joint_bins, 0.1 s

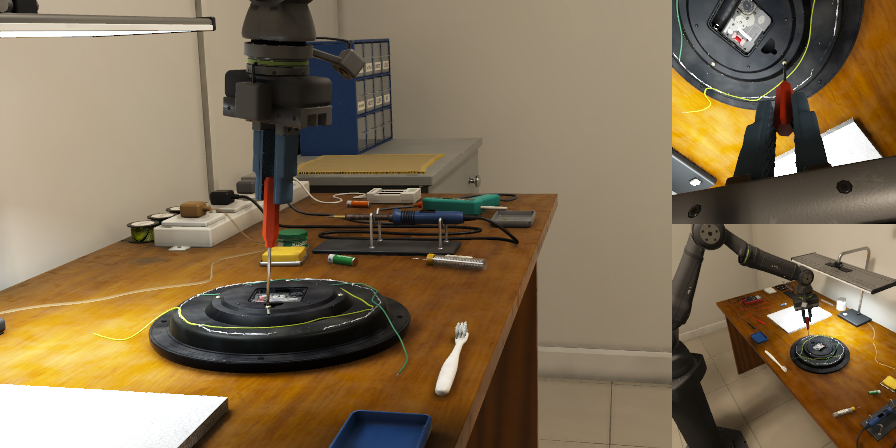R joints -34 41 76 0 57 -77, 531 348 177, 9 6 -99, -93 -37 -10, 15. Camera -368 753 326, 87 -46 -19, -48 -88 -5

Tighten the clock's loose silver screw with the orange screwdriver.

128 128 127 128 130 142 15
